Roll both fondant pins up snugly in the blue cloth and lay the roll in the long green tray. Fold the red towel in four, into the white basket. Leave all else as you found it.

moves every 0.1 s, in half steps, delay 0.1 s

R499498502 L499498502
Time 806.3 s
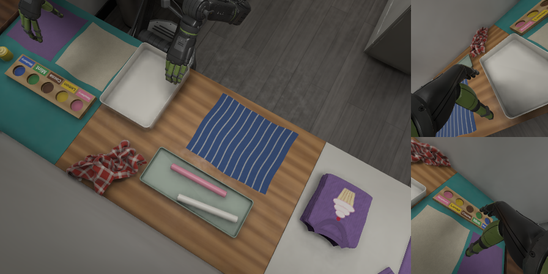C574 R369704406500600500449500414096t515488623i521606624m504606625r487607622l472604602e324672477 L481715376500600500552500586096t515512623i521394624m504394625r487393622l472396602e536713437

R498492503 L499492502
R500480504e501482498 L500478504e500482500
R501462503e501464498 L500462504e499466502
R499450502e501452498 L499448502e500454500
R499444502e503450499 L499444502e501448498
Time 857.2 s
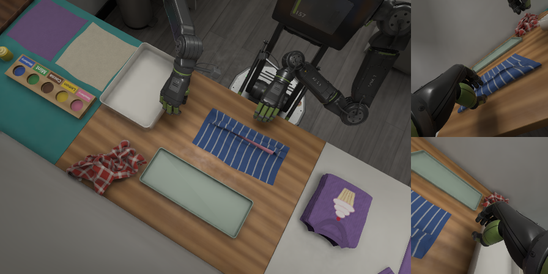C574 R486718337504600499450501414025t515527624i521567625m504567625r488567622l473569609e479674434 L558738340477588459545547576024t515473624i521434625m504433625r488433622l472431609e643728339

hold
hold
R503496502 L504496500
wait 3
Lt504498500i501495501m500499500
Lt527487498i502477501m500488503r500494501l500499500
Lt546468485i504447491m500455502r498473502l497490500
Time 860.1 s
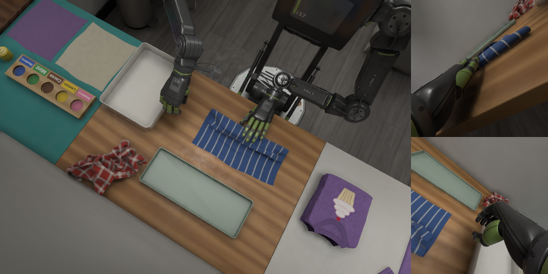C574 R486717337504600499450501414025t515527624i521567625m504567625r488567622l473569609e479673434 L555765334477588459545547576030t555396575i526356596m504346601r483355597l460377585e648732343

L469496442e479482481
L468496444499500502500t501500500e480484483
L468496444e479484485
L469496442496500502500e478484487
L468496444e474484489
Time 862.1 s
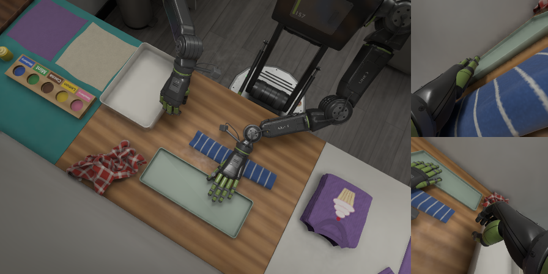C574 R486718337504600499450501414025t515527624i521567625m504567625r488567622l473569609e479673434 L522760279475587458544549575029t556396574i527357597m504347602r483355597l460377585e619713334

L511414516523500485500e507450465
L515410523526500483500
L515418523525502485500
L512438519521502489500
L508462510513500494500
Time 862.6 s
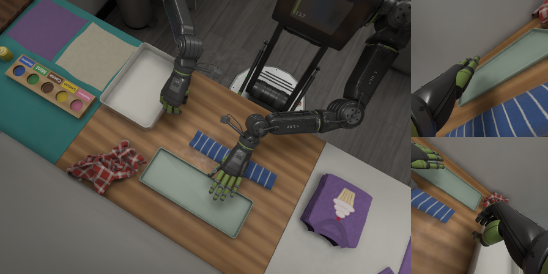C574 R486718337504600499450501414025t515527624i521567625m504567625r488567622l473569609e479673434 L525740283486596476549527583029t556396574i527357597m504347602r483355597l460377585e621701326

L504482505506500497500
hold
hold
hold
Lt510508505i499504506m500502503r500501500
Lt522533521i497512513m500513512r501506506l501501502
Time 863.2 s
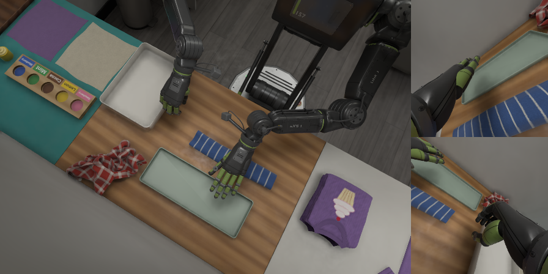C574 R486718337504600499450501414025t515527624i521567625m504567625r488567622l473569609e479673434 L526735285490598482550521584030t556396574i527357597m504347602r483355598l460377585e620699325

Lt514563538i495527522m500525518r503517514l503503504
Lt481586545i495528520m500539519r504527519l507509510
Lt442588530m500535512r504527517l510516514
Lt449559514i499514507r502520510l508512511
Lt464531500r501513505
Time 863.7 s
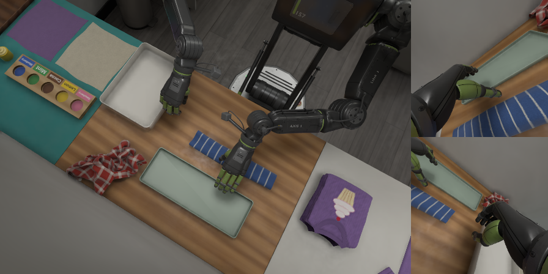C574 R486718337504600499450501414025t515527624i521567625m504567625r488567622l473569609e479673434 L526735285490598482550521584090t539493626i521387621m505389624r487384618l469389597e620699325

Lt487511497i500505502l502504503
R504498500t500493500i500507500m500507500r500507500l500507500 L504498500t493496500i500507502m499507500r500509501l501507504
R513500501t500481500i500519500m500518500r500516500l500519500 L517498503t497493500i500509501m499512500r500513500l501509505
R527502502t500473500i500526500m500522501r500525500l499523499 L534496506t498492501i500508501m500506500r500511500
R545506503m500521500l500517498 L558494511504500500500t499495500i500505500m500506500r500505500
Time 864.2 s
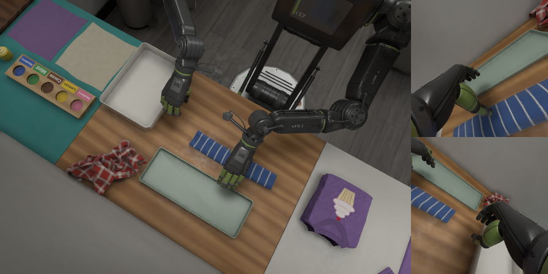C574 R487718337504600499450501414047t515516624i521578625m504578625r487577622l472581610e479673434 L528735285490598482550521584088t516504624i521401625m504402625r487402622l472401605e621699325

R563512503m500512500r500513499 L580494517507500500500t500495501m500502501r500501500e572508477
R577516504498500499500l501504499 L598494523508500498500t500486501i499507501m500505500e588508478
R581516504l500502500 L605494523508500498500t500494500i500503500m500502500e595508482
R581516504 L609496525508500498500t500503500i500501500e598506488
R582516502l500501500 L609494525508500498500t500508499m500499500
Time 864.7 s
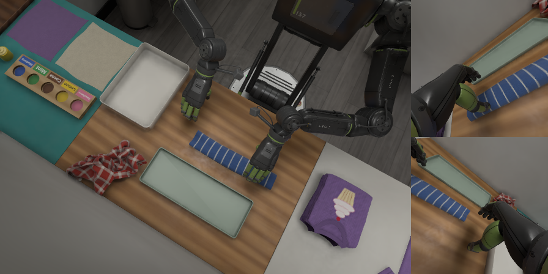C574 R507722338504600498450500414080t515499624i521594625m504594625r487595621l472594607e481676429 L554734292490599489550515586073t515495625i521407626m504407625r487405622l472404607e647702319

R584518503498500499500 L610494526508500498500
R584518503 L611496524509502496500
R581518504 L609496525509502496500
R581518504 L609494525508500498500
R583518505499500497500 L609494525508500498500e608470522
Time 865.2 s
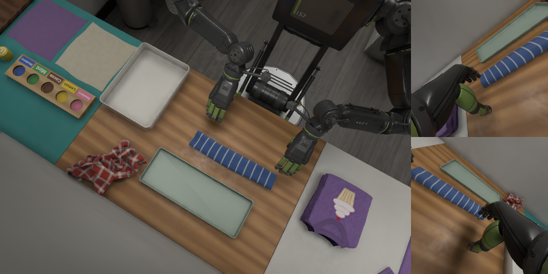C574 R527727339505600497449500414080t515499624i521594625m504594625r487595621l472596607e484680420 L580733298492600495550508586080t515501624i521406626m504406625r487405622l472404607e670701321

R581516504 L606496525508500498500e605460527
R574516504 L600496524508500498500
R565514504 L587496521508500498500
R549510503 L565494515
R531506502 L542496511504502498500
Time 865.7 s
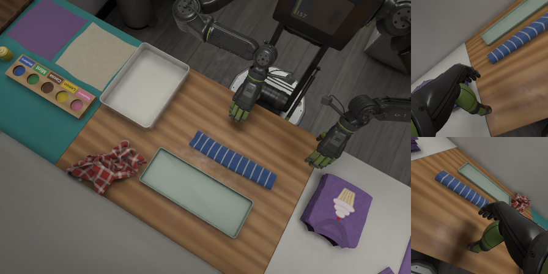C574 R547732340506600497449500414080t515499624i521594625m504594625r487595621l472596607e491685406 L606733304493600502550502587080t515501624i521406626m504406625r487405622l472404607e697691329

R514502504 L518498506
L502498504
hold
R499498502
hold
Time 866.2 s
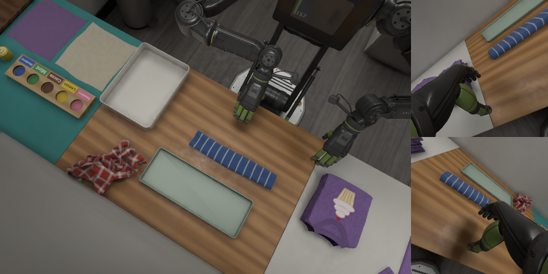C574 R550732340506600497449500414080t515499624i521594625m504594625r487595621l472596607e493686403 L610733305494600504551500586080t515501624i521406626m504406625r487405622l472404607e702688332

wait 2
R498500503 L498498503
hold
R498498503
hold
L499496502
B503498500
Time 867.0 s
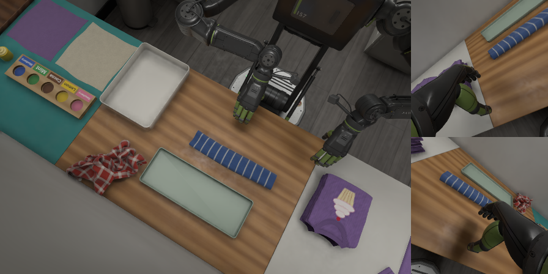C574 R550733340506600497450500414080t515499624i521594625m504594625r487595621l472596607e493686403 L610733305494600504551500586080t515501624i521406626m504406625r487405622l472404607e702688332

B511494500
B523488499
B535481499
B544476498
B551473498
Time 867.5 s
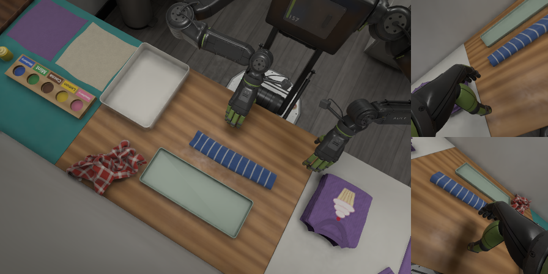C574 R540732334505600497449500414080t515499624i521594625m504594625r487595621l472596607e485686399 L599732299494600503551500586080t515501624i521406626m504406625r487405622l472404607e693688326

B554471498
B553472499
B549474499
R504496505 B543477499
B534481499
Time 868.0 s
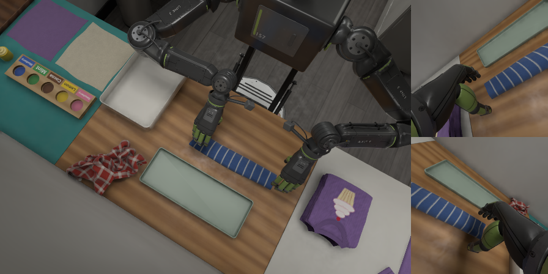C574 R511733317506600497449500414080t515499624i521594625m504594625r487595621l472596607e458686382 L571733282494600504551500586080t515501624i521406626m504406625r487405622l472404607e666688309

B524487499
B512494499
hold
hold
hold
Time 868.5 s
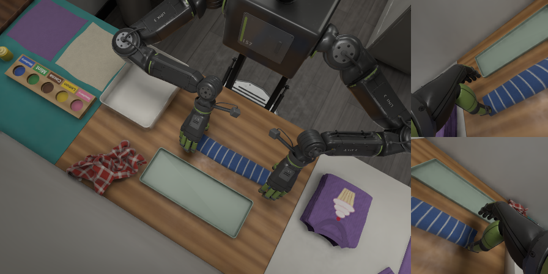C574 R503732313506600497449500414080t515499624i521594625m504594625r487595621l472596607e447686376 L563732277494600503552500586080t515501624i521406626m504406625r487405622l472404607e655688303

hold
hold
hold
hold
hold
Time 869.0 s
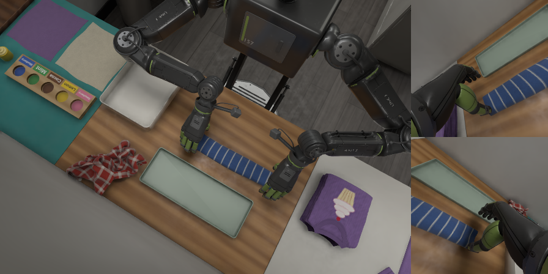C574 R502733312506600497449500414080t515499624i521594625m504594625r487595621l472596607e447686376 L562733277494600504552500586080t515501624i521406626m504406625r487405622l472404607e655688303

hold
R502508504 L503508506
R505522508 L507520509
R510536511500498500500 L513536513500498500500
R513546513 L519548516500496500500
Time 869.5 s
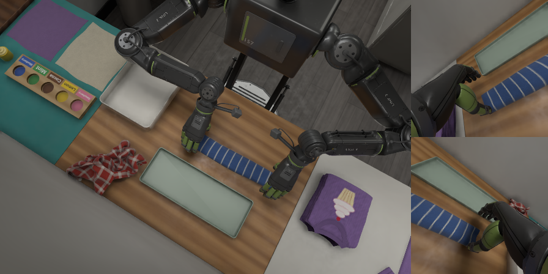C574 R504736313506600497449500414080t515499624i521594625m504594625r487595621l472596607e447687376 L563736278494600504551500586080t515501624i521406626m504406625r487405622l472404607e656688303

R512550512498498499500 L516550516
R509546508 L509546512
R501542505 L504542505
R501538503 L501538503
R499528502 L499526502
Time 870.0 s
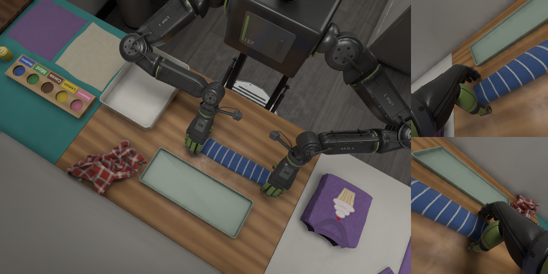C574 R506749315506600497450500413080t515499624i521594625m504594625r487595621l472596607e449694377 L567749280494600504550500586080t515501624i521406626m504406625r487405622l472404607e658691307

R501518503 L499516502
L499508502
R498500503
hold
R499498502
Rt500506500i500493500m500495500r500494500l500498501 Lt500494500i500504500m500505500r500505500l500504502
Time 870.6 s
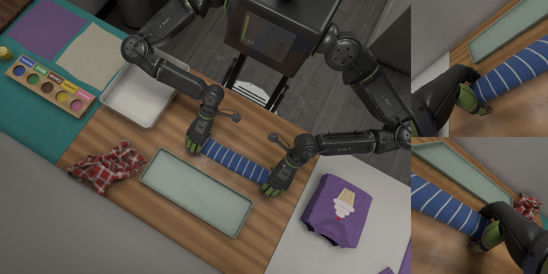C574 R506752315506600496450500413080t515499624i521594625m504594625r487595621l472596607e449696378 L566752280494600504550500587080t515501624i521406626m504406625r487405622l472404607e658693307

hold
Rt500506500i500493500m500495500r500494500l500497501 Lt500494500i500504500m500505500r500505500
Rt500505500i500493500m500495500r500494500l500496502 Lt500495500i500505500m500505500r500505500l500503501
Rt500506500i500494500m500495500r500495500 Lt500495500m500505500r500505500l500507501
Ri500494500m500495500r500495500l500492501 Lt500495500i500505500m500505500r500505500
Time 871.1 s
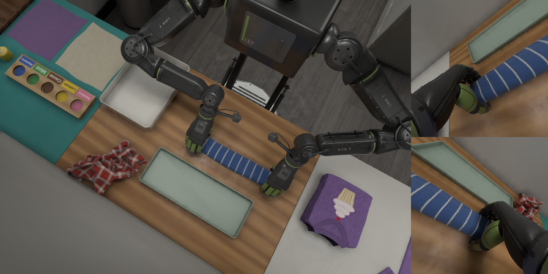C574 R506752315506600496450500414064t515506624i521584625m504587625r487586621l472592608e449696378 L566752280494600504550500587066t515494624i521412625m504412625r488412622l472409609e658693307

Rt500505500i500495500m500495500r500495500l500495501 Lt500495500i500505500m500505500r500505500l500506500
Rt500505500i500495500m500495500r500495500l500497500 Lt500495500m500505500r500505500l500505500
Ri500495500m500495500r500495500l500497500 Lt500496500i500505500m500505500r500505500l500505500
Rt500504500i500495500m500495500r500495500 Lt500496500i500505500m500505500r500505500l500505500
Rt500504500i500496500m500495500r500495500l500496500 Lt500496500i500505500m500505500r500505500l500505500
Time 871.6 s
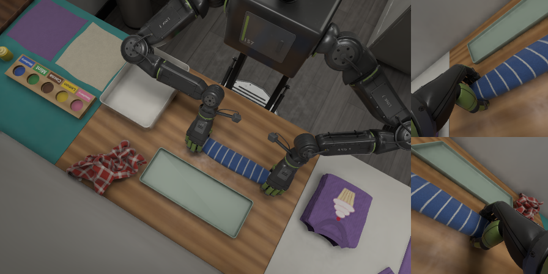C574 R506752315506600496450500413049t515513624i521576625m504580625r488579621l472584610e449696378 L566752280494600504550500587052t515487624i521419625m504420625r488419622l472419609e658693307

Rt500504500i500496500m500495500r500495500l500497500 Lt500496500i500505500m500505500r500505500l500505500
Rt500504500i500496500m500495500r500495500l500497500 Lt500496500i500505500m500505500r500505500l500505500
Rt500504500i500496500m500495500r500495500l500497500 Lt500496500i500505500m500505500r500505500l500505500
Rt500504500i500496500m500495500r500495500l500497500 Lt500496500i500505500m500505500r500505500l500505500
Rt500504500i500496500m500495500r500496500l500497500 Lt500496500i500505500m500505500r500505500l501505500
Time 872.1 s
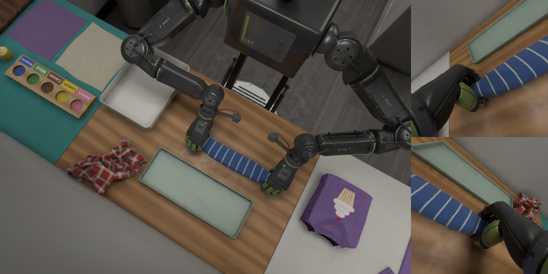C574 R506752315506600496450500413037t515519624i521570625m504572625r488571621l472579610e449696378 L566752280494600504550500587039t515481624i521427626m504428625r488427622l472427609e658693307

Rt500504500i500496500m500495500r500495500l500497500 Lt500496500i500506500m500505500r500505500l501505500
Rt500504500i500496500m500495500r500496500l500497500 Lt500496500i500506500m500505500r500505500l500505500
Rt500504500i500496500m500495500r500496500l500497500 Lt500496500i500506500m500505500r500505500l500505500
Rt500504500i500496500m500494500r500496500l500497500 Lt500496500i500506500m500505500r500505500l500505500
Rt500504500i500496500m500494500r500496500l500496500 Lt500495500i500506500m500505500r500505500l500505500
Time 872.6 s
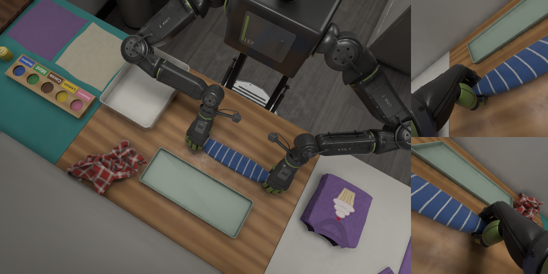C574 R506752315506600496450500414025t515524624i521564625m504564626r488565621l472574610e449696378 L566752280494600504550500587026t515476624i521435626m504435625r488435622l472435609e658693307

Rt500504500i500495500m500494500r500496500l500496500 Lt500495500i500506500m500505500r500505500l500505500
Rt500505500i500495500m500494500r500495500l500496500 Lt500495500i500506500m500505500r500505500l500505500
Rt499505500i500495500m500494500r500495500l500495500 Lt500495500i500506500m500505500r500505500l500505500
Rt499505500i500495500m500494500r500495500l500495500 Lt499495500i500507500m500505500r500505500l500505500
Rt499505500i500494500m500494500r500495500l500494500 Lt499495500i500507499m500505500r500505500l500505500
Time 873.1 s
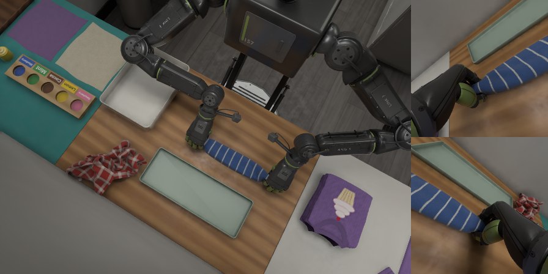C574 R506752315506600496450500414012t515530625i521558626m504556626r488558621l472568610e449696378 L566752280494600504550500587011t516469625i521443626m504443625r488442622l472442609e658693307

Rt500506500i500494500m500494500r500495500l500494500 Lt499494500i500508499m500505500r500505500l500505500
Rt500506499i500493499m500494499r500495500l500494500 Lt500493500i500508498m500505500r500505500l500505500
Rt500507500i500493499m500495499r500495500l500493499 Lt500492500m500505500r500505500l501505500
Rt500507499i499493498r500495500l501493499 Lt500495499m500506499r500505500
Rt500504499i499497499m500498499r500496500l501491500 Lt501478492i498511495m500506497r500504500
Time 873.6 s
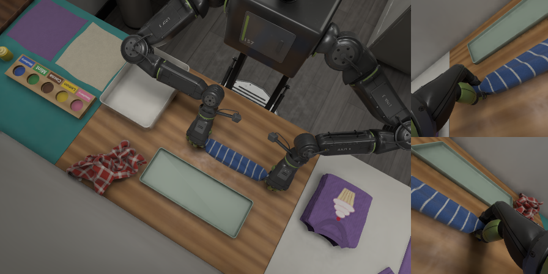C574 R506752315506600496450500413002t515534625i522553626m504549626r487550622l472558609e449696378 L566752280494600504550500587003t515467626i522450626m504449626r488450622l472450609e658693307

Rt502521492i498488495m501493496l501492500 Lt504461482i497520490m501510494
Rt504536483i498480491m501489494 Lt506451472i496526486m501513492
Rt506545474i497473487m502486492
Rl500499500 L501498503
R499492502 L501492503
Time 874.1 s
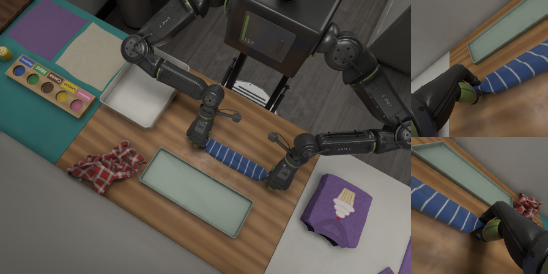C574 R506752315506600496450500413000t516537625i521551626m504548626r487547622l473549609e449696378 L566752280494600504550500586000t516464625i522450626m506450626r488453622l473451609e658693307

R498484503 L502484501
R498470503i497474486 L500470500
R498456503 L499456502
R501452503 L501450503
R499452502 L501452503
